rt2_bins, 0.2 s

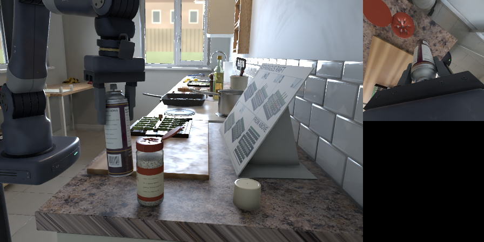R 465 -283 162, -5 3 -100, -66 -75 2, 53. Base. Camera 652 -812 285, -9 97 -23, 100 10 1

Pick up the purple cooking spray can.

0 134 163 129 111 110 65 146 128 128 128
